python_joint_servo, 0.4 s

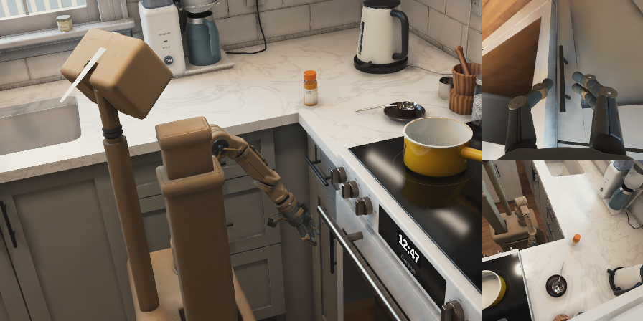R joints 80 20 128 -82 21 11, 49 -351 637, -22 -49 -84, 91 -42 0, 27, tips 0 -21 122, 10 20 123, -10 20 123. Torso joints 146. Camera -1335 148 1745, 85 -19 -50, -27 -96 -9
arm.servo_j([1.403, 0.347, 2.232, -1.428, 0.368, 0.184])
arm.gripper.move(0.027)
arm.move_thumb(0.000, -0.021, 0.122)
arm.move_index(0.010, 0.020, 0.123)
arm.move_middle(-0.010, 0.020, 0.123)
torso.move(0.146)

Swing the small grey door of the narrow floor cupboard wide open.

arm.servo_j([1.498, 0.539, 2.030, -1.419, 0.328, 0.120])
arm.gripper.move(0.018)
arm.move_thumb(0.000, -0.015, 0.122)
arm.move_index(0.010, 0.016, 0.123)
arm.move_middle(-0.010, 0.016, 0.123)
